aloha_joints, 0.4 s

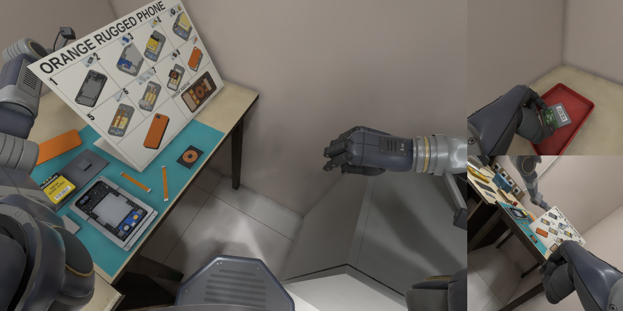R joints 92 69 -80 120 124 -67 -64, 349 -171 107, 23 40 -89, 11 90 43, 0, tips 21 44 80, 17 48 124, 6 43 74, -10 40 66, -22 39 60. L joints 50 77 -61 27 77 -48 17, 694 547 28, 32 -38 -87, -77 -64 -1, 18, tips 15 -24 124, 15 -70 125, 7 -43 72, -10 -41 63, -21 -38 57. Torso joints 438. Base. Head 6 56. Camera 104 8 487, 55 6 -83, 11 -99 0
[0.870, 1.350, -1.056, 0.475, 1.348, -0.841, 0.288, 0.19, 0.015, -0.024, 0.124, 0.015, -0.070, 0.125, 0.007, -0.043, 0.072, -0.010, -0.041, 0.063, -0.021, -0.038, 0.057, 1.610, 1.202, -1.403, 2.087, 2.167, -1.165, -1.109, 0.00, 0.021, 0.044, 0.080, 0.017, 0.048, 0.124, 0.006, 0.043, 0.074, -0.010, 0.040, 0.066, -0.022, 0.039, 0.060, 0.438, 0.000, 0.000, 0.000, 0.106, 0.979]

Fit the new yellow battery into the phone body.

[0.974, 1.357, -1.058, 0.646, 1.317, -0.923, 0.351, 0.21, 0.015, -0.023, 0.124, 0.015, -0.071, 0.125, 0.007, -0.043, 0.074, -0.010, -0.041, 0.065, -0.021, -0.039, 0.059, 1.610, 1.203, -1.402, 2.088, 2.168, -1.165, -1.108, 0.00, 0.021, 0.044, 0.081, 0.017, 0.048, 0.124, 0.006, 0.043, 0.075, -0.010, 0.040, 0.066, -0.022, 0.039, 0.060, 0.438, 0.000, 0.000, 0.000, 0.103, 0.977]
